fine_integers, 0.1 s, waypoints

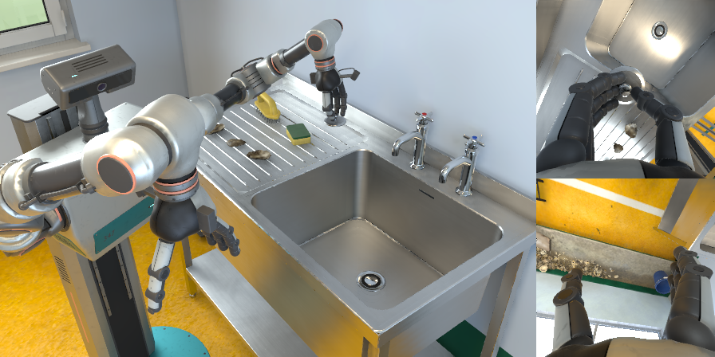R 614 -271 682, 0 0 -100, 0 100 0, 126, tips 0 -75 145, 23 74 147, 0 74 147, -23 74 147. L 349 629 467, 20 4 -98, 18 -98 0, 16, tips 0 16 145, 23 -9 145, 0 -17 147, -23 -17 146. Base. Camera 1057 -659 1231, -50 66 -56, 81 58 -4
61381,-27119,68150,12,31399,34,12610,0,-7531,14509,2303,7364,14674,0,7364,14674,-2303,7364,14674,34926,62911,46741,-30936,-2750,-3134,1601,0,1649,14540,2303,-944,14508,0,-1722,14726,-2303,-1667,14553,0,0,0

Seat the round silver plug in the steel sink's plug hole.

61350,-26952,68182,9,31407,-10,12610,0,-7528,14510,2303,7360,14675,0,7360,14675,-2303,7360,14675,34913,62934,46744,-30940,-2756,-3183,18,0,1205,14411,2303,-978,14522,0,-936,14444,-2303,-1620,14550,-12,0,-750
